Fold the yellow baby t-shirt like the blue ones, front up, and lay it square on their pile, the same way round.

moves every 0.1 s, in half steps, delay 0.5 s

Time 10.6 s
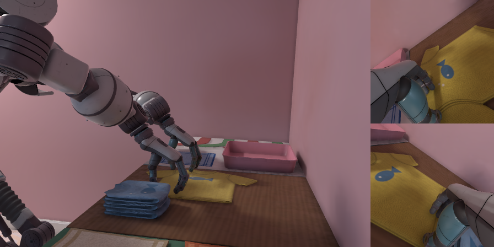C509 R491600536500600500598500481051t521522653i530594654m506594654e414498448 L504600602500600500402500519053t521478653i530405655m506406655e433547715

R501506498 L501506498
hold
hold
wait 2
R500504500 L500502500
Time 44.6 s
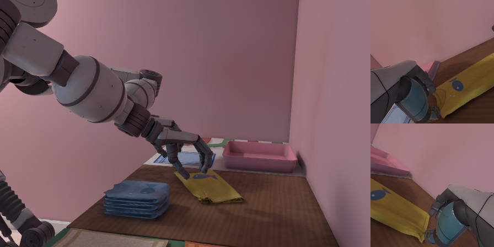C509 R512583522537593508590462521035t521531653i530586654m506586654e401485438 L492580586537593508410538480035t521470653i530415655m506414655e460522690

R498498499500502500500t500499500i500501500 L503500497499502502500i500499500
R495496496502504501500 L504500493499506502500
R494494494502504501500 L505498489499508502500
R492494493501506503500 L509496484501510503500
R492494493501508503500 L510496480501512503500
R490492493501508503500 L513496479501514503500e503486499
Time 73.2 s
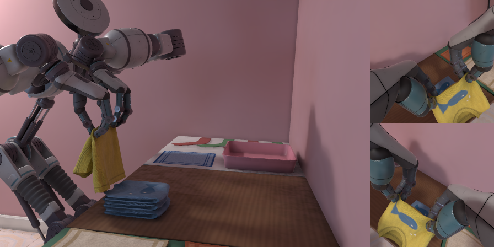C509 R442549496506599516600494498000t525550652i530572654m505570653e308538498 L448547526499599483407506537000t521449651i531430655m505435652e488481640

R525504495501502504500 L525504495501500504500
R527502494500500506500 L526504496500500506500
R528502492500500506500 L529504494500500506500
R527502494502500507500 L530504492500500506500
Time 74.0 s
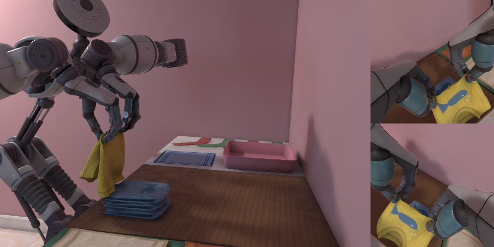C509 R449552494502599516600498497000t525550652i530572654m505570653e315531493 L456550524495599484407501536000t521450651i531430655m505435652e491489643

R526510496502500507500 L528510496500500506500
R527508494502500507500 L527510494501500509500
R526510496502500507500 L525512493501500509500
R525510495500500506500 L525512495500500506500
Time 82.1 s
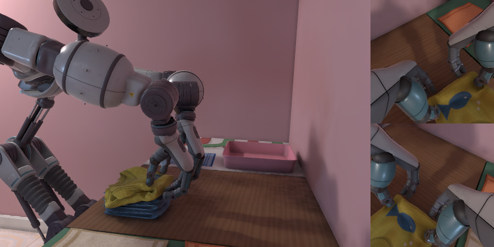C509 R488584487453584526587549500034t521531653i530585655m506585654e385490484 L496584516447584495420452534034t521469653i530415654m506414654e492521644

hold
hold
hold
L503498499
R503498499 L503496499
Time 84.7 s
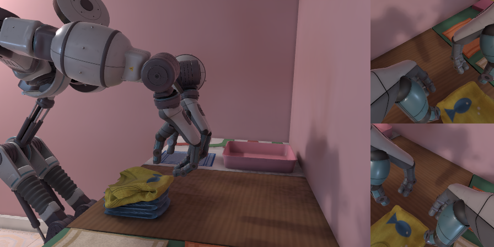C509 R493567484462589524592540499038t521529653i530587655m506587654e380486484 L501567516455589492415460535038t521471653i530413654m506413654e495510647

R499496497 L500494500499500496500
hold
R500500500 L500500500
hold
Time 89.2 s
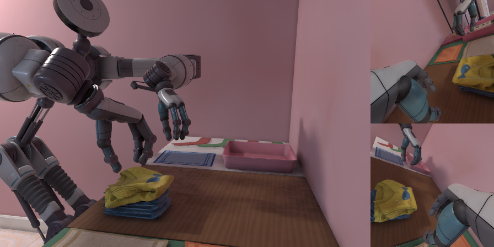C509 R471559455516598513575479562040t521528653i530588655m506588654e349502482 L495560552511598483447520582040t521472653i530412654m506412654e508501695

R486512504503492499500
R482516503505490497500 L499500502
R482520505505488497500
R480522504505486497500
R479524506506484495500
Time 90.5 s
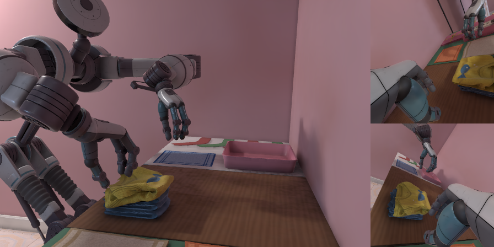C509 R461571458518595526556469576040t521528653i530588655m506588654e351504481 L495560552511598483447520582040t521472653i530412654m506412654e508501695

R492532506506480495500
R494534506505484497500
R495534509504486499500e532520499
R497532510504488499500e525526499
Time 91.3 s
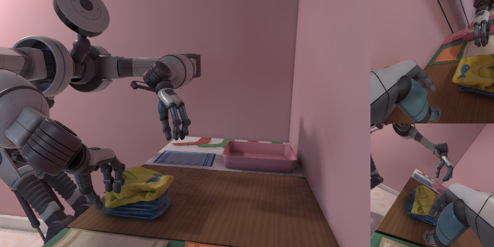C509 R456584461515591539532458585040t521528653i530588655m506588654e364507481 L495560552511598483447520582040t521472653i530412654m506412654e508500695

R503520511503494499500e512512502
R501516509503494499500e510510503
R501512509e508508500
R500510506502496501500e510506501
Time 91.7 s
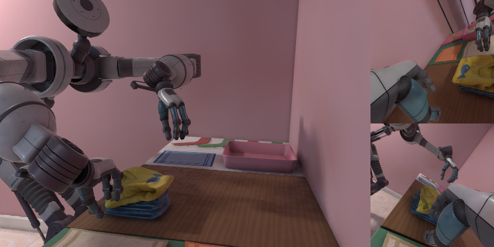C509 R455590464513589543526455585040t521528653i530588655m506588654e368511481 L495560552511598483447520582040t521472653i530412654m506412654e508500695

R501506504e508504500
Re502504501
hold
hold
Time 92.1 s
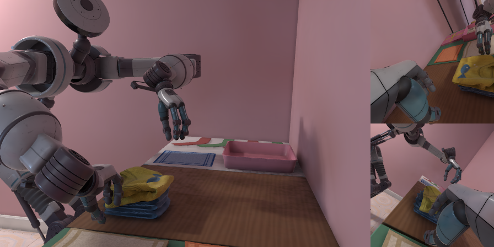C509 R456594466512589545522454586040t521528653i530588655m506588654e371514481 L495560552511598483447520582040t521472653i530412654m506412654e508500695

hold
hold
R500498500499500497500t500499500i500501500m500501500
R496496499497500495500
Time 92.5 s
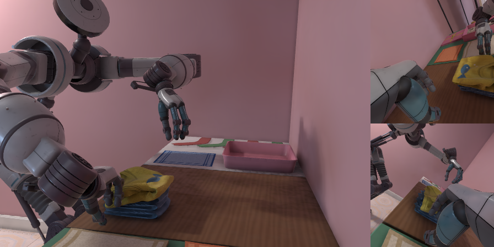C509 R456595467511588546521453586040t521528653i530588655m506588654e371514481 L495560552511598483447520582040t521472653i530412654m506412654e508500695

R494492498495502494500
R492492500494502492500t501498500i500502500m500502500
R492492500492502491500i500501500m500501500e471482497
R490490499493502489500t500496500i500503500m500503500
R490488499491502487500t500499500i500501500m500501500
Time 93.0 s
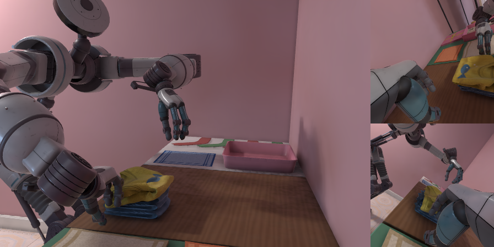C509 R456594467513589545521454586041t521528653i530589655m506589654e370514481 L495560552511598483447520582040t521472653i530412654m506412654e508500695

R486490498490502486500t500496500i500504500m500504500
R485488500490502484500t500499500i500501500m500501500e452486500
R484488499491502482500t500496500i500504500m500504500
R484488499489502482500t500499500i500500499m500501500
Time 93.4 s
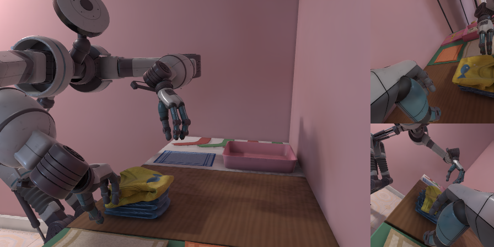C509 R454592467519590540519457588044t521526653i530591655m506591655e364511481 L495560552511598483447520582040t521472653i530412654m506412654e508500695

R481490500487502481500t500496500i500504500m500504500
R481490500487502481500t500499500i500501500m500501500
R480490502488504479500t500496500i500504500m500504500
R482492503486504479500t500499500i500501500m500501500
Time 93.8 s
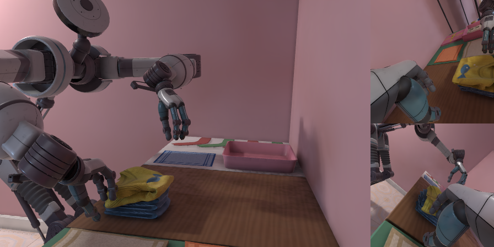C509 R452590466530590533516461591050t521523653i530593655m506593655e353509481 L495560552511598483447520582040t521472653i530412654m506412654e508500695

R480494502486502479500t500495500i500504500m500504500
R480496502486502479500t500499500i500501500m500501500
R480498504484504476500t500496500i500504500m500504500
R481498507484504476500t500499500i500501500m500501500
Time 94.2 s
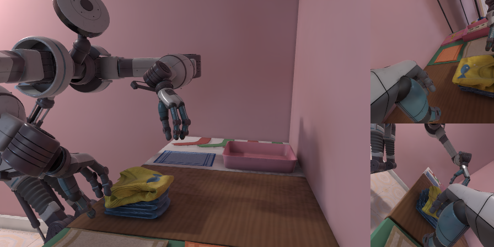C509 R449588466543587524513468594055t521520653i530596655m506597655e340510483 L495560552511598483447520582040t521472653i530412654m506412654e508500695

R481500507484504476500t500495500i500504500m500504500e438524523
R481504507484502478500t500499500i500501500m500501500e439534527
R479506506484502476500t501496500i500504500m500504500e438544531
R481506507484502476500t501499500i500501500m500501500e441552534
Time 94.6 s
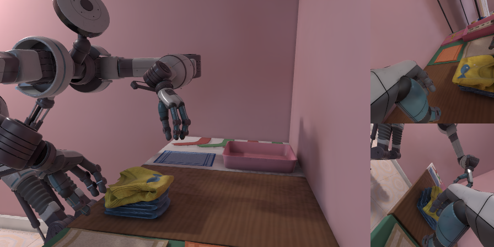C509 R445587466557581513510477597061t521517653i530599655m506600655e326513486 L495560552511598483447520582040t521472653i530412654m506412654e508500695

R481510509486504479500t500495500i500504500m500504500e445556535
R483508507486504477500t500499500i500501500m500501500e448562538
R483512507486504477500t500496500i500504500m500504500e453572542
R483512507486502479500t500499500i500501500m500501500e459578546
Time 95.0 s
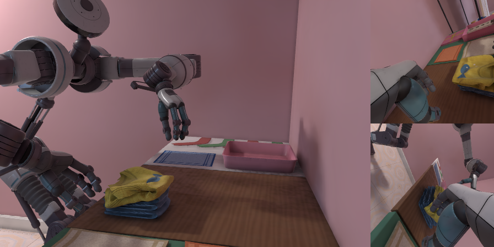C509 R442587467570571503509487599067t521514653i530602655m505602655e313519492 L495559552511598483447520582040t521472653i530412654m506412654e508500695

R485512508485502481500t500495500i500504500m500504500e464578548
R485514508487502481500t500498500i500501500m500501500e470580549
R487514507489504482500t500495500i500504500m500504500e476582551
R487514507489504482500t500499500i500502500m500501500e485580550
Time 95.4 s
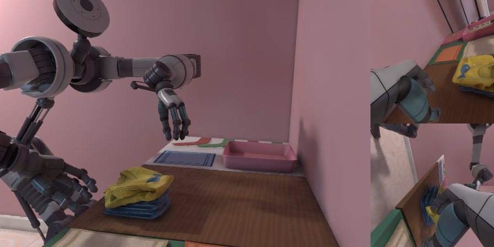C509 R439589468581559494511496599073t521511653i530605655m505605655e302532500 L495560552511598483447520582040t521472653i530412654m506412654e508500695

R489514507488502484500t500496500i500505500m500505500e487572548
R489512507490502486500t500499500i500502500m500502500e493562544
R492512506491502489500t500495500i500504500m500505500e496554539
R492510504493502489500t500498500i499501500m500501500e500548534
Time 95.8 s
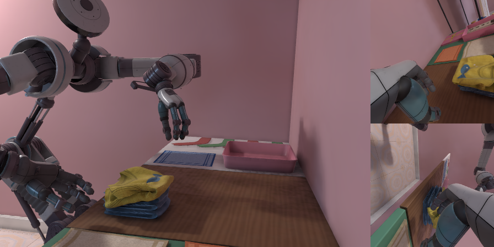C509 R436591469588546487512504599080t521508653i530608655m505608655e296549510 L495560552511598483447520582040t521472653i530412654m506412654e508500695

R494510505495500490500t500495500i499504500m500504500e501544530
R495508503496500492500t500498500i500502500m500502500e504538526
R497504503497502495500t500495500i500505500m501505500e502526520
R497504501t500493500i500507500m501507500e501512511
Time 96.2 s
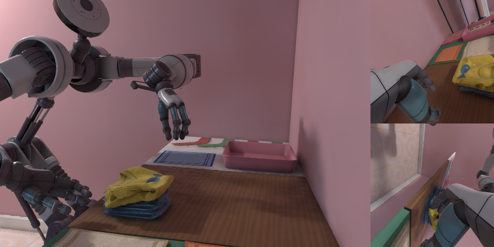C509 R434593471592535482515511598087t521505653i530612655m505612655e294563519 L495559552511598483447520582040t521472653i530412654m506412654e508500695

R499502502498500499500t500491500i500510500m500510500
Rt500490499i500509499m500511500
R500500500t500492499i500507499m500509500
hold
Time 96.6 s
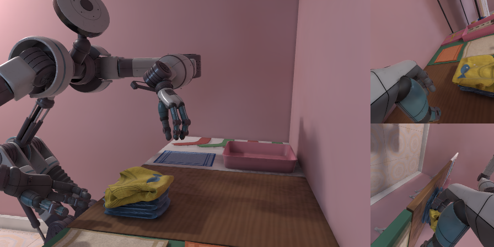C509 R433594471594529481516513598095t521500653i530616655m505616655e294571525 L495559552511598483447520582040t521472653i530412654m506412654e508500695

hold
hold
Rm500499500
Ri497501500m500479498
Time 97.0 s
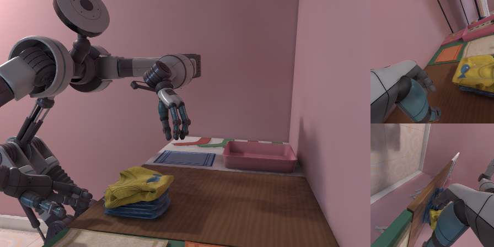C509 R433595471594529480516514598119t521488652i530626655m506628655e294571526 L495560552511598483447520582040t521472653i530412654m506412654e508500695

Ri495500499m500446483
Ri493500499m502431455
Ri494500499m502450446
Rm502477461
Rm501494484
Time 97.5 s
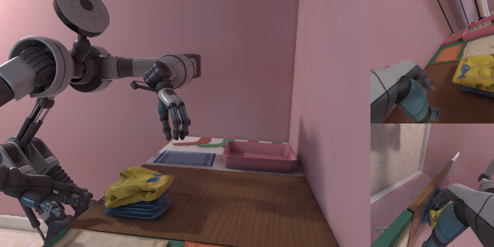C509 R433595471594529481516514598119t521486652i530629654m506629655e294571526 L495560552511598483447520582040t521472653i530412654m506412654e508500695

Rm501498492
Rm500499494
Rm500500495
hold
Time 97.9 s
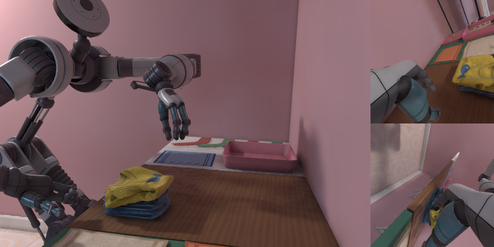C509 R433595471594529481516514598084t521486652i522625654m508558606e294571525 L495560552511598483447520582040t521472653i530412654m506412654e508500695

hold
hold
hold
hold
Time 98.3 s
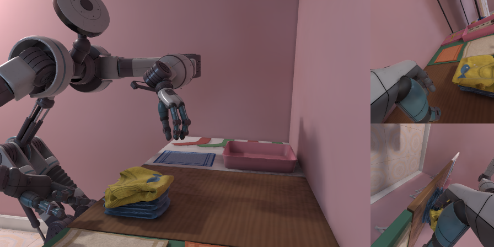C509 R433595471594529481516514598082t521487652i521625654m508554594e294571525 L495560552511598483447520582040t521472653i530412654m506412654e508500695

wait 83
R500502500
R499502502502502501500
R499504502503504499500
R499506502501504498500
R499508504499506497500
R499508504498506499500
R498510506500508500500
R501510504501508498500
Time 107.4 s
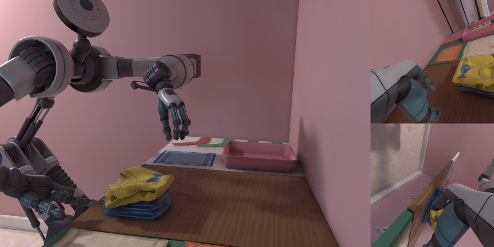C509 R433595472593529480517513598083t521487652i521625654m508555593e294572526 L495560552511598483447520582040t521472653i530412654m506412654e508500695

R500512506501510498500
R503512505499510497500
R503512505499508497500
R505512506499508497500
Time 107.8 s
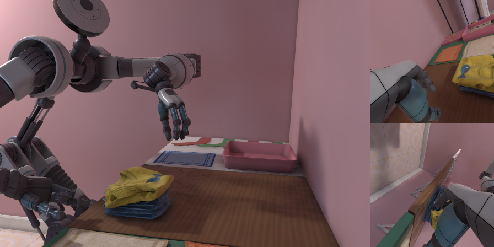C509 R433596472593528476521513597083t521487652i521625654m508555593e292573529 L495560552511598483447520582040t521472653i530412654m506412654e508500695

R507510504499508497500e494508513
R508508502499508497500
R508508502499506497500
R510506503499506497500
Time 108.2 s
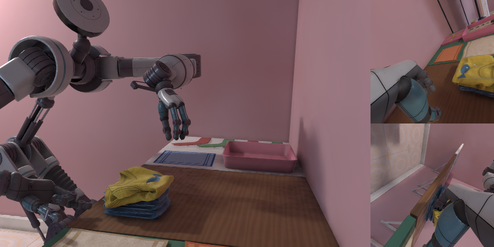C509 R433599473591527469528513595083t521487652i521625654m508555593e291577533 L495560552511598483447520582040t521472653i530412654m506412654e508500695

R513504500
R515504500501502498500
R518502497501502498500
R520502498499502497500
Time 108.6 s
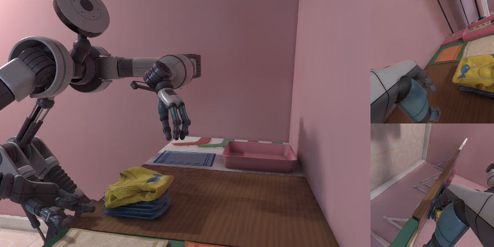C509 R435601473590525464533513593083t521487652i521625654m508555593e291578536 L495560552511598483447520582040t521472653i530412654m506412654e508500695

R520500496
R520500498
R520500496e509494484
R518500495
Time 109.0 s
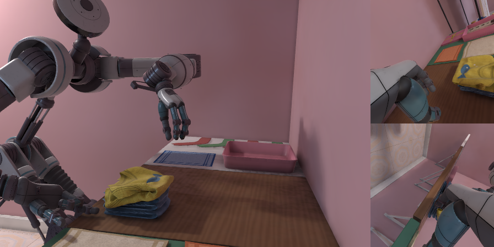C509 R437602474589523462536513592083t521487652i521625654m508555593e292580536 L495560552511598483447520582040t521472653i530412654m506412654e508500695

R518500495
R518500497
R516498496
R514498496
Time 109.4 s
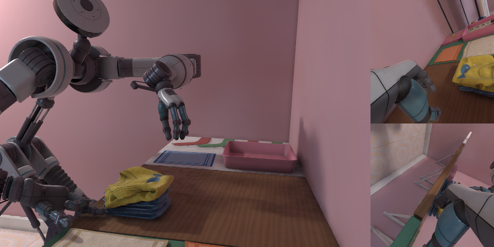C509 R442602473589522461537513592083t521487652i521625654m508555593e295581534 L495560552511598483447520582040t521472653i530412654m506412654e508500695

R513498498
R513498498501500498500
R511496499
R509498499
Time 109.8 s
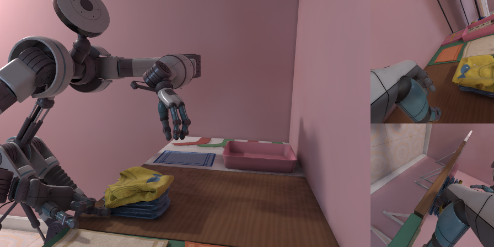C509 R446602472589522461537513592083t521487652i521625654m508555593e298581531 L495560552511598483447520582040t521472653i530412654m506412654e508500695

R509498499498500499500
R507498498
hold
R503498499
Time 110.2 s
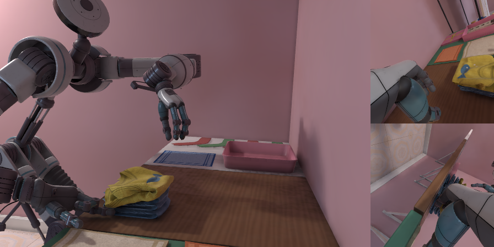C509 R448601471590522461537513592083t521487652i521625654m508555593e300582530 L495560552511598483447520582040t521472653i530412654m506412654e508500695

hold
hold
hold
hold
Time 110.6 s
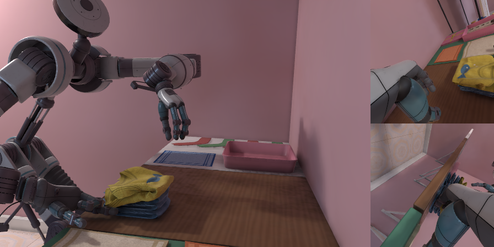C509 R450601471590521461537514592083t521487652i521625654m508555593e301582530 L495560552511598483447520582040t521472653i530412654m506412654e508500695

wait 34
R500500500501502498500
hold
R500498500
R500494500498500499500
R500492500499500497500
R500490500499500497500
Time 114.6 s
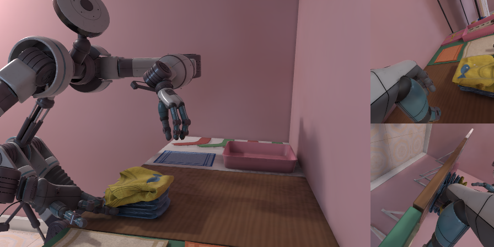C509 R450601471590521461537514592083t521487652i521625654m508555593e301582530 L495560552511598483447520582040t521472653i530412654m506412654e508500695

R500490500499500497500e498496499
R500488500499500497500
R500488500499500497500
R500486500499500497500
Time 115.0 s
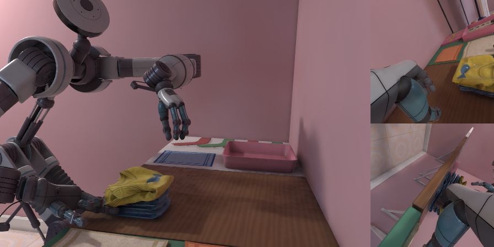C509 R450600471590520460538514592083t521487652i521625654m508555593e301583530 L495560552511598483447520582040t521472653i530412654m506412654e508500695

R500486500499500496500
R500486500499500496500
R500484500497500495500
R500482500
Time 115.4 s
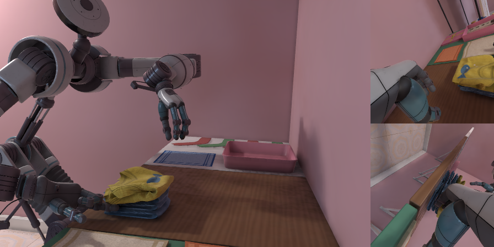C509 R450597471590518460538514592083t521487652i521625654m508555593e300582530 L495560552511598483447520582040t521472653i530412654m506412654e508500695

R500484500499500497500
R501484503499500496500
R503484505497500495500
R503486505e497500501
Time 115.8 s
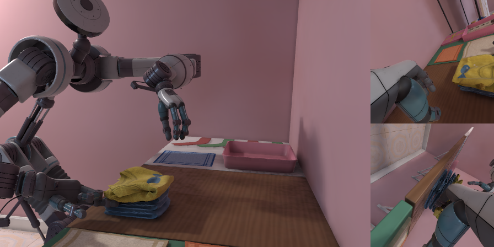C509 R450594471590515460538513591083t521487652i521625654m508555593e301583531 L495560552511598483447520582040t521472653i530412654m506412654e508500695

R501486504499500497500i500504499e496496499
R500488506499500497500e497500501
R500490506499500497500e499502504
R501490509e499502504
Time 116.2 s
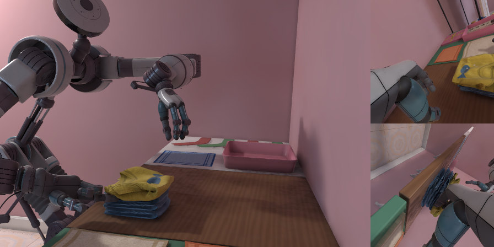C509 R451591471591512460539513591083t521487652i521625654m508555593e301584532 L495560552511598483447520582040t521472653i530412654m506412654e508500695

R501492509499500497500e499502504
R501494509
R501496509
R502496507
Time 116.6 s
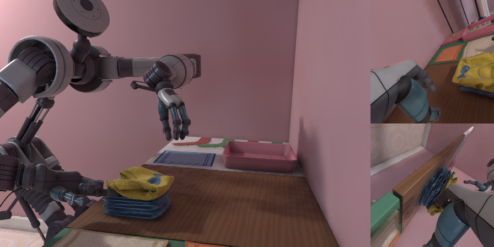C509 R451588472591510460539514591084t521487652i521629653m508555593e300584532 L495560552511598483447520582040t521472653i530412654m506412654e508500695

R501498504
R501498503
hold
hold
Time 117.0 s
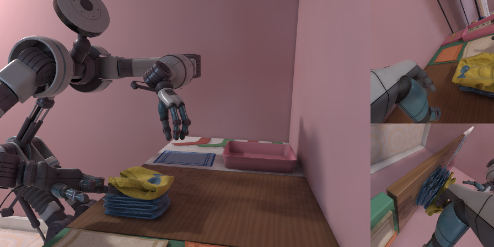C509 R451586474591509459539514591085t521487652i521629653m508555593e300584533 L495560552511598483447520582040t521472653i530412654m506412654e508500695

hold
hold
hold
hold
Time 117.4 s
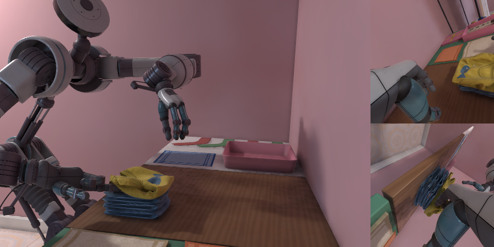C509 R451586475591509459539514591085t521487652i521629653m508555593e299584533 L495560552511598483447520582040t521472653i530412654m506412654e508500695

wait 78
R499500502
R501500503500498500500
R503500505
R503500505500496500500
R504500508500496500500
R503500509500494500500
R505500510
R506500508500496500500
R504500508500496500500
R504500508500496500500
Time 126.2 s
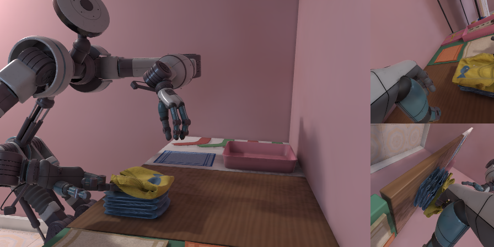C509 R452586476592509461537514592085t521487652i521629653m508555593e300584533 L495560552511598483447520582040t521472653i530412654m506412654e508500695

R502500507
R501500504500498500500
hold
hold
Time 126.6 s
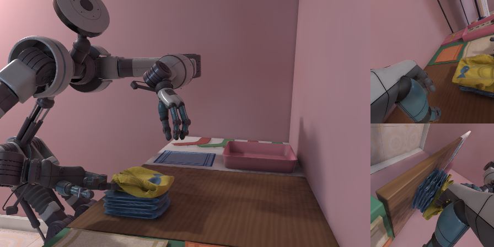C509 R453585478593509464534514593085t521487652i521629653m508555593e301584532 L495560552511598483447520582040t521472653i530412654m506412654e508500695

hold
hold
hold
hold
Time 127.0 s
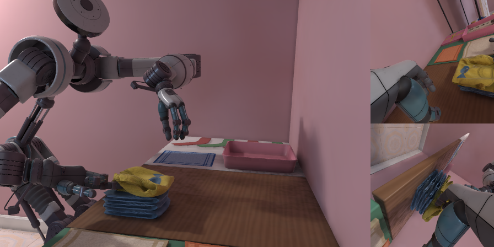C509 R453585479594509466533514593085t521487652i521629653m508555593e301585532 L495560552511598483447520582040t521472653i530412654m506412654e508500695

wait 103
R497500501
R495502503
R491502503e491496503
R488502505
R486502506
R484500505
R482500505
R480500504
R479502506e495516524
